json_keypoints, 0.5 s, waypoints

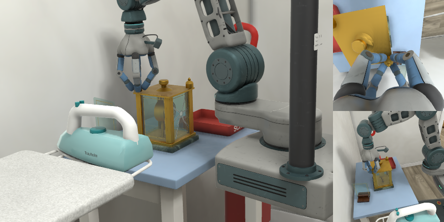R 599 -2 193, 0 0 -100, 71 70 0, 19, tips 0 -19 157, 19 0 157, 0 19 158, -19 0 157. Base. Camera -613 1124 560, 67 -69 -26, -72 -69 -4
{"arm": {"points": [599.1, -1.3, 313.3, 584.8, -15.2, 193.4, 612.3, 12.1, 193.2], "thumb": [0.0, -18.8, 156.5], "index": [18.8, 0.0, 157.4], "middle": [0.0, 18.9, 157.6], "ring": [-18.8, 0.0, 156.9]}, "base": [0.0, 0.0, 0.000]}

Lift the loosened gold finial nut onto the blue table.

{"arm": {"points": [598.5, -0.3, 315.1, 602.2, -11.8, 195.1, 594.0, 10.5, 195.1], "thumb": [0.0, -8.8, 151.6], "index": [1.0, 0.0, 147.4], "middle": [0.0, 0.3, 147.8], "ring": [-1.9, 0.0, 148.0]}}
